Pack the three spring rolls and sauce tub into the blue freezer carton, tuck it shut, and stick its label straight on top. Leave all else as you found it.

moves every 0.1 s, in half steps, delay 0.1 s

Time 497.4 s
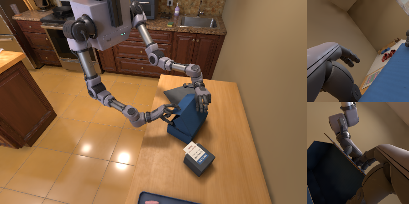C545 R527675397592535483539418541085t515497624i525596626m505597625r489540566l473537559e408662437 L563666399502570429498571570090t514505625i525400625m505400625r489460566l473462559e502642502

R464472521518488520500i500501500 L495538497
R470488534521486523500i500502499 L499524502t502504499
R476498540524484524500i500503499 Lt503507499
R481504541524484524500 Lt503508498
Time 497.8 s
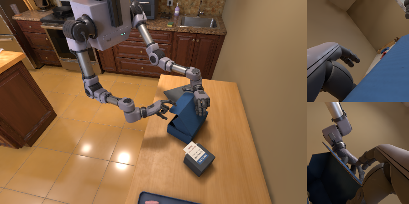C545 R520671402586550496548420535085t515497624i525596626m505597625r489540566l473537559e402663440 L563671398502570429498571570085t513501625i525400625m505400625r489460566l473462559e503641501

R485506544524484524500i500501500 Lt504509498
R498508551523486521500 Lt503510497
R516508556518488518500 Lt503511498
R537510556509492510500 Lt503511498
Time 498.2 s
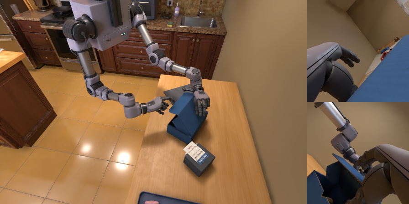C545 R518673412577562514558423527086t515497624i525597625m505597625r489540566l473537559e403664445 L563671398502570429498571570088t514503625i525400625m505400625r489460566l473462559e503641501

R550510550 Lt503510498
R548510543502500501500 Lt503510497
R534506532 L497508505
R515504515500500500500 Lt502510497
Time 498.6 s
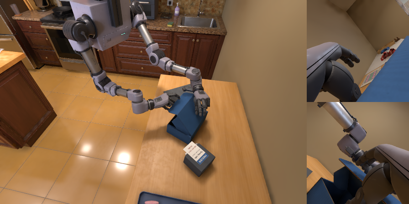C545 R527674422574564518560424526086t515497624i525597625m505597625r489540566l473537559e414664454 L563671398502570429498571570090t516505625i525400625m505400625r489460566l473462559e503641501

hold
Lt501510497
hold
hold
hold
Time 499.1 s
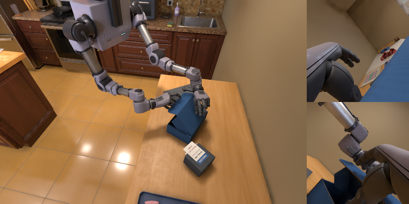C545 R528675423575564517559424526086t515497624i525597625m505597625r489540566l473537559e416663456 L563671398502570429498571570091t516506624i525400625m505400625r489460566l473462559e503641501

Lt501509498
R496502501 Lt500509498
hold
hold
hold
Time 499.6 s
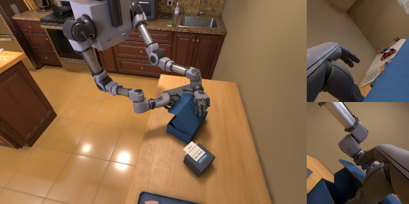C545 R528675423575564517559424526086t515497624i525597625m505597625r489540566l473537559e416663456 L563671398502570429498571570091t515507624i525400625m505400625r489460566l473462559e503641501

R499514502501500502500t500497500i500502500m500502500 L496508507
R497530505499498504500 L495510510
R497538505499498504500i500502500m500502500 L493512510
R498538501499500504500 L493510506
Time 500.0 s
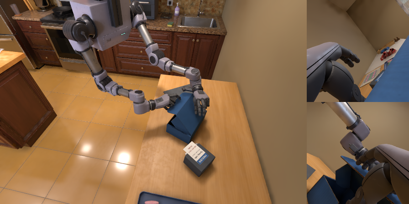C545 R528679424573566518561425527090t515494624i525599625m505599625r489540566l473537559e416663456 L562671399502570429498571570093t515508624i525400625m505400625r489460566l473462559e503641501

R499536498497500505500 L493508506t500506498
R501534498498500507500
R507532494 L495506506t501505498
R514528490500500506500 L495506506
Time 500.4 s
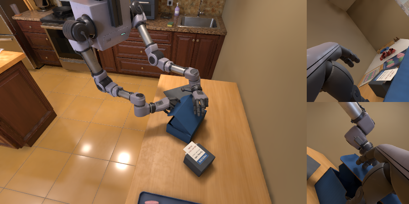C545 R528686423571568517563427528092t515493624i525600625m505601625r489540566l473537559e416663455 L561672399502570429498571570094t514509624i525400625m505400625r489460566l473462559e501642502

R519524486 L493508506t502504499
R522524483500502506500m500497501 L493508506t502504499
R521522486498502507500 L493510506t503503499
R518520489498502507500 L493510506t503504499
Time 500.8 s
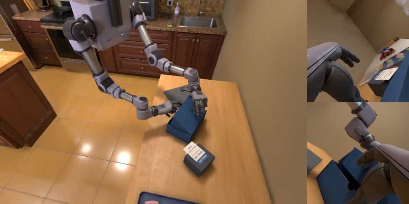C545 R531691420569570517565429528092t515493624i525600625m505600625r489540566l473537559e419662451 L560673400503570429498571570092t513507624i525400625m505400625r489460566l473462559e500643503

R510518493500502506500 L491514507
R501518498500502506500 L489518505t504506500
R493516504m500501500 L486524508t505507499
R488514508 L484528509501498502500t506508499
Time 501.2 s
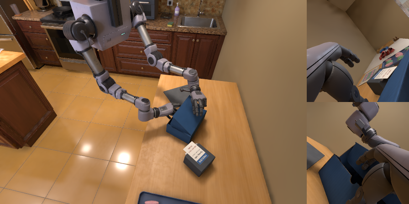C545 R532695420567573516567432529090t515493624i525600625m505598626r489540566l473537559e421661450 L560674401503571429498571571088t512503625i525400625m505400625r489460566l473462559e500644503

R477510515m500502499 L482532509
R468504520m500504499 L479536508t507512498
R458492520m500506499 L477538509t508513497
R452476514m500507499 L478534510t509514496
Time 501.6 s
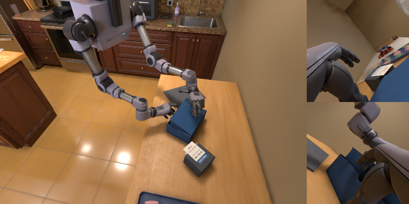C545 R527697423566573516568432529089t515493624i525600625m505595625r489540566l473537559e417663453 L558678403504571430499571571086t512501626i525400625m505400625r489460566l473462559e497646505

R444464501m500506500 L482526511t508514496
R443460491m500500501 L490514507
R464470490m500498500 L493510504t501508498
Rm500498500 Lt500508498
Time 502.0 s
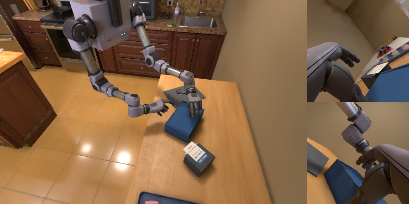C545 R516690422566573515568432528092t515493624i525600625m505602625r489540566l473537559e408665457 L555682404503571429498571571092t519508624i525400625m505400625r489460566l473462559e495648506

Lt500507498
Lt500507497
Lt499508497
R498500499t500501500i500498500m500499500 L497508503t499508497
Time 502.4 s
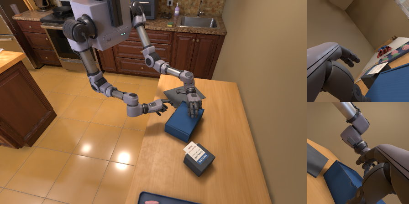C545 R516689422566573516568432528091t515494624i525600625m505600625r489540566l473537559e406665456 L555682404503571430497570571091t518507624i525400625m505400625r489460566l473462559e495648506

R499498484499502498500t500504500i500495500m500495500 L499492502t499508498
R500494465501508498500t500507500i499492500m500492500 L502474506500502500500t498507498
R503486439503516495500t500510500i499491500m500490500 L518462520498508501500t498503499
R507480417504522491500t500510500i499490500m500490500 L540462536498514501500t499495502
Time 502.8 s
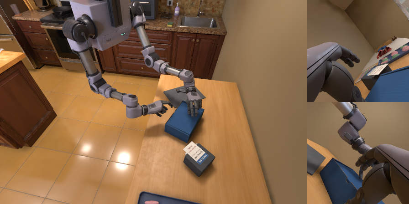C545 R516688417568572514568431525079t515499625i525593625m505594625r489540566l473537559e405665454 L555679405502571430498570571096t516513622i525400625m505400625r489460566l473462559e494649506

R508478406505524488500t500511500i499490500m500489500 L548472543500516500500t499494502
R507478400505526488500t500509500i500495500m500495500 L540480536500514500500t500495502
R506478398503528489500t500503500i500496500m500495500 L523490522498510501500t500497501
R508478398503528489500t500503500 L511496509
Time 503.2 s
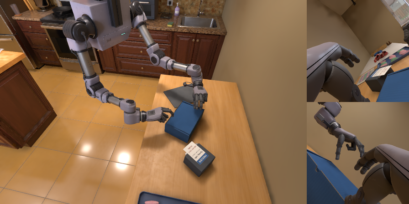C545 R517683397575566503566425511056t515512625i524583625m505583625r489540566l473537559e403664442 L563673413495571430505571571092t515508624i525400625m505400625r489460566l473462559e504646511

R508478398505528488500i500497500r500500499
R508478396505528488500t500499500i500499500r500499500
R507480402504526491500t500500499r500499500
R509480408504524491500
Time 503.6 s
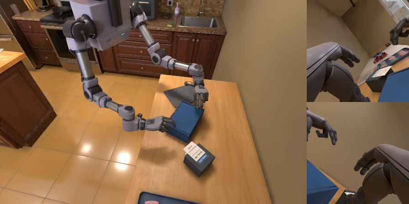C545 R519679376579560491560420496053t515512625i524580625m505581625r489540566l473537559e404661431 L564673413494570429506571570091t515507625i525400625m505400625r489460566l473462559e507645511

R507482423502520491500t500501500
R504488443502516493500r500501500
R501494468501510498500
hold
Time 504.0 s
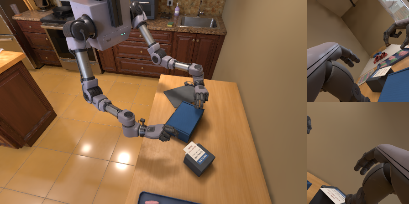C545 R521675361581556482555417487052t515513624i524580625m505581625r489540566l473537559e407657423 L564673413494570429506571570091t515507625i525400625m505400625r489460566l473462559e507645511

hold
hold
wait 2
R502500501
hold
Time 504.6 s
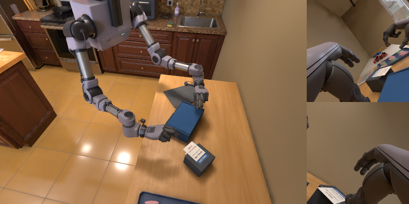C545 R521675360580556481555417487052t515513624i524580625m505581625r489540566l473537559e407657422 L564673413494570429506571570091t515507625i525400625m505400625r489460566l473462559e507645511

hold
hold
B500497503
B501489516
B502478534
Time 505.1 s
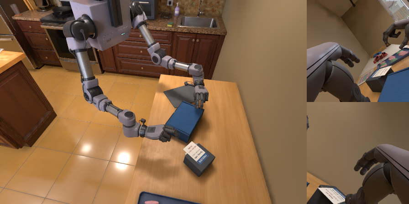C545 R521675360580556481555417487052t515513624i524580625m505581625r489540566l473537559e408657422 L564673414494570429506571570091t515507625i525400625m505400625r489460566l473462559e506645511

B503470548
B503467551
B503471545
B502482529
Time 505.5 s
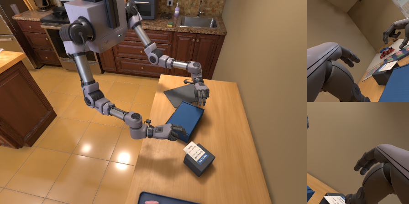C545 R532675363582556490556417493052t515513624i524580625m505581625r489540566l473537559e412657412 L568673421502570429497571570091t515507625i525400625m505400625r489460566l473462559e500645512

hold
L501500504502500499500
hold
hold
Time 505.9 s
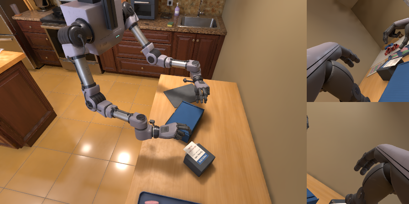C545 R537675365582556495556417496052t515513624i524580625m505581625r489540566l473537559e415657407 L570673425506571429494571570091t515507625i525400625m505400625r489460566l473462559e497645512

hold
hold
R500516500
R500534500
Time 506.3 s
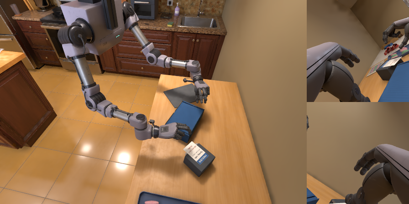C545 R537675365582556495556417496052t515513624i524580625m505581625r489540566l473537559e415657408 L570673425506571430494571571091t515507625i525400625m505400625r489460566l473462559e497645512

R500548500
R500552500
R498556501
R498554501
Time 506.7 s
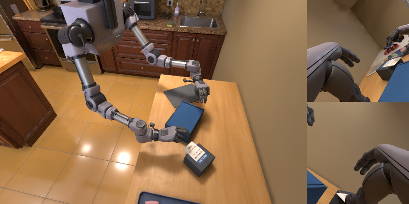C545 R537684366582556495556417496052t515513624i524580625m505581625r489540566l473537559e416656406 L570673425506571430494571571091t515507625i525400625m505400625r489460566l473462559e497645512

R500548500
R500540500500500500500
R500522500
R498510501500500500500
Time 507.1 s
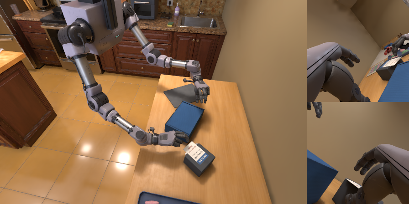C545 R537694366583556495556417496052t515513624i524580625m505581625r489540566l473537559e420654404 L570673425506571430494571571091t515507625i525400625m505400625r489460566l473462559e497645512

R500500500
hold
R501500498t500502500i500498500m500498500
R509500489t500505500i500495500m500495500
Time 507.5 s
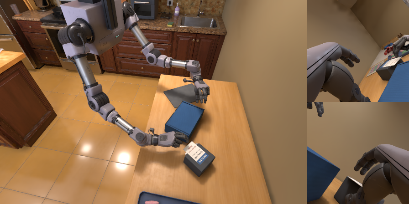C545 R537695366583556495556417496052t515513624i524580625m505581625r489540566l473537559e421654404 L570673425506571430494571571091t515507625i525400625m505400625r489460566l473462559e497645512

R517500480m500495500
R524498474t500505500i500495500m500495500
R522500475t500504500i500495500m500495500
R522500475t500504500i500495500m500495500
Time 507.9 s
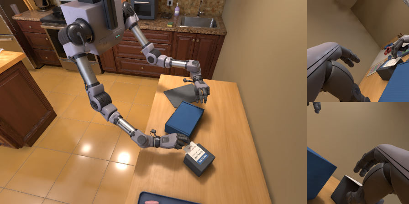C545 R540695362583556495556417496042t515518624i523575625m505575625r489540566l473537559e426651401 L570673425506571430494571571091t515507625i525400625m505400625r489460566l473462559e497645512

R521500477t500504500i500495500m500495500
R513500486t500504500i500495500m500495500
Rt500504500i500495500m500495500
Rt500505500i500495500m500495500
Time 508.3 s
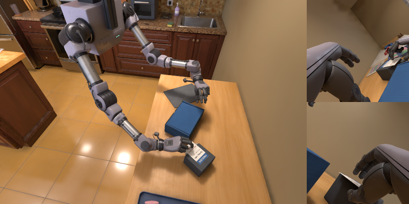C545 R544695358583556495556417496031t515523625i522569625m505569625r489540566l473537559e435644396 L570673425506571430494571570091t515507625i525400625m505400625r489460566l473462559e497645512

R500500500t500505500i499495500m500495500
Rt500505500i499495500m500495500
Rt500505500i499495500m500495500
Rt500505500i499494500m500495500
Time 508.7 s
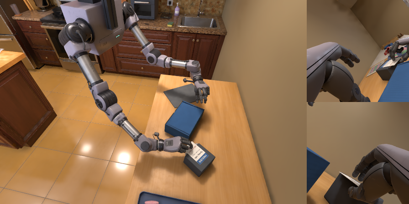C545 R544695358583556495556417496019t515528625i522562626m505562625r489540566l473537559e435643396 L570673425506571430494571571091t515507625i525400625m505400625r489460566l473462559e497645512

Rt500505500i499494500m500495500
Rt500505500i499494500m500495500
Rt500505500i499494500m500495500
Rt500505500m500495500
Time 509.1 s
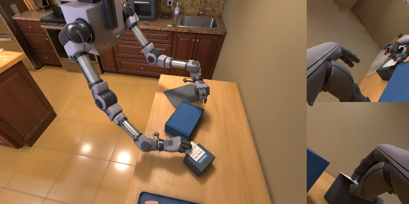C545 R544695358583556495556417496006t515534625i521555626m505556625r489540566l473537559e435643396 L570673425506571430494571571091t515507625i525400625m505400625r489460566l473462559e497645512

Rt500503499i500497499m500499499
Rt501510496i500494497m500496497r500500498l500501499
Rt502516494i499492496m500493496r500500497l500500497
Rt502517494i499490496m500492496r500500497
